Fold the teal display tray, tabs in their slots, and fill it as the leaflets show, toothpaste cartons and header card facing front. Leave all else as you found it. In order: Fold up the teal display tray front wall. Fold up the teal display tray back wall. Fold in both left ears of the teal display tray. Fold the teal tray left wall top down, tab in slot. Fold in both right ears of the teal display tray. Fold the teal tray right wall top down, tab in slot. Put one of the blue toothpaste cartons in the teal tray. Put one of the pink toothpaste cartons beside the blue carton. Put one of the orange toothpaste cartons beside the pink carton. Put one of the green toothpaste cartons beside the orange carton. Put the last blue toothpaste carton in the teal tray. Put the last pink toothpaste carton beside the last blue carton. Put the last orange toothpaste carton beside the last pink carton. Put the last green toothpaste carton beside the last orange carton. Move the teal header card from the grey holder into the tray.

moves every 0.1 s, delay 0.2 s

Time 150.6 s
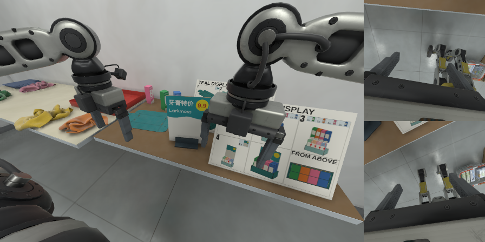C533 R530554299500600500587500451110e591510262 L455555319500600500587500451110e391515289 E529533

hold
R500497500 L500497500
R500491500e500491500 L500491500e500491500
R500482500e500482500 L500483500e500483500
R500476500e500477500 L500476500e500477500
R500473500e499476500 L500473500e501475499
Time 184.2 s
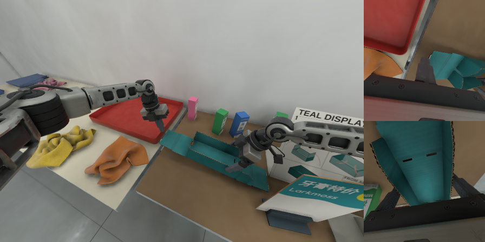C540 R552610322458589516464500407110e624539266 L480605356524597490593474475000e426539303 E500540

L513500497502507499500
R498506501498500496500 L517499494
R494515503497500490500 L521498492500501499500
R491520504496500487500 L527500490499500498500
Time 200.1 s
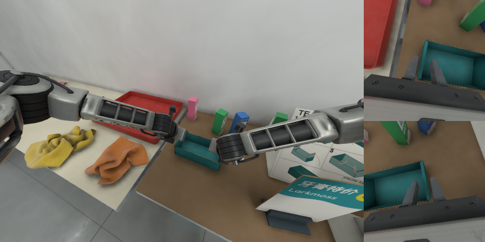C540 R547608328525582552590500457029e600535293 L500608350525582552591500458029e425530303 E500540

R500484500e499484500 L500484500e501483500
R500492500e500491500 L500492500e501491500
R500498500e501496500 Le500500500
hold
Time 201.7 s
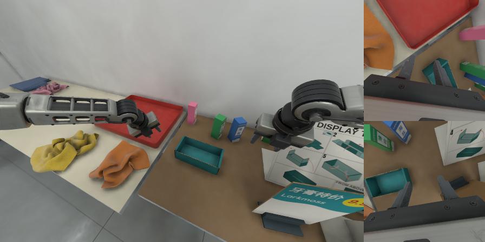C540 R574579315512595527589502454071e626524262 L468603351519589542583463541049e402531292 E500540

R541454480487502505500 L451492501488461488500
R540455481487502505500e501501490 L451491501488461488506e484493482
R533463484489502504500e501498491 L452491501489461489500e485492483
R524474487492501503500 L452491502490461490506e487496483
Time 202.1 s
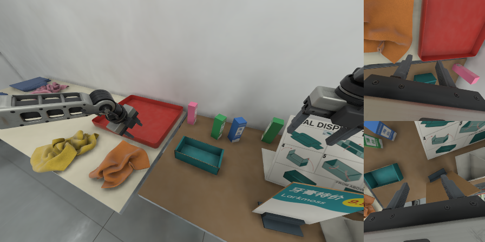C540 R591560306504599510587501451075e631525247 L447599351514592535539462584061e392531282 E500540

R513486493 L451492501490461490500e490498487
R504495498498501500500 L451492501491460491506
L451492501491460492500
L451492501491460493500
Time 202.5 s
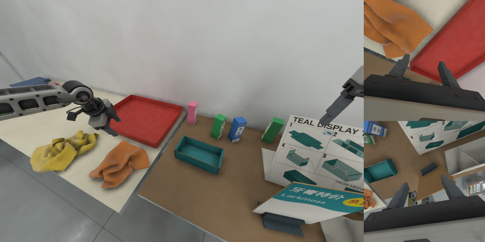C540 R600550302500600500586501450075e631525244 L424595352510596527472476593073e386529274 E500540

L452491502492459494500
L452491501493459495500
L452491501493459495500
L453491501493460496503
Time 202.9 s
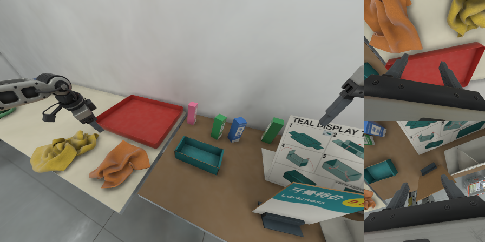C540 R600550302500600500586500449075e631525244 L406592352506598521427490567073e384529272 E500540

L462493501495467497500
L472495500497476498500
L485498500498487500500
hold
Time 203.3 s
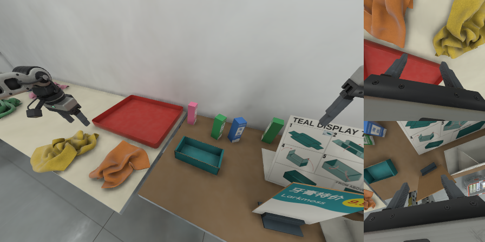C540 R600550302500600500586500449075e631525244 L387589352503599514402500517076e385528273 E500540

R501500500
hold
hold
hold
